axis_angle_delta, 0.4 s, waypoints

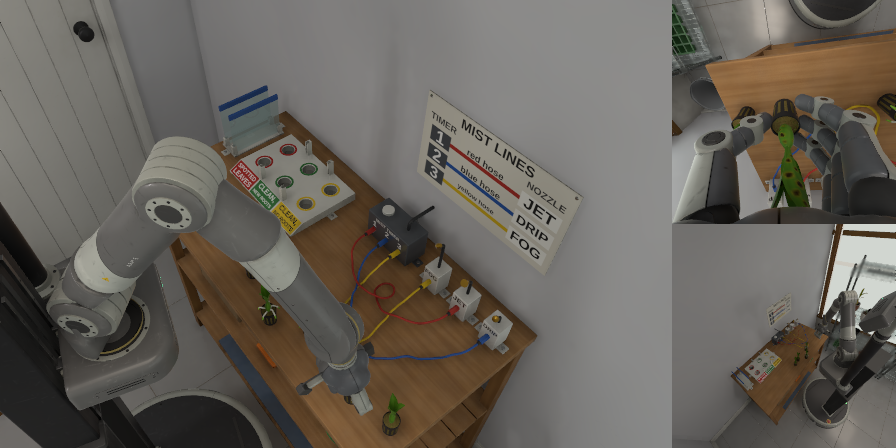R 469 -218 104, 14 1 -99, -9 100 0, 33, tips 0 -27 175, 30 22 177, 0 29 178, -30 22 176. Camera 239 -674 1258, 25 59 -77, 92 -39 0

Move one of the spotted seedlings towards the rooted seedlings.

position: 8.0 8.9 0.8; rotation: 0.63 -0.75 -0.19 0.2; gripper: 1.9; thumb: 0.0 0.6 -0.1; index: 0.0 0.0 0.0; middle: 0.0 -0.8 -0.2; ring: 0.0 0.0 0.0
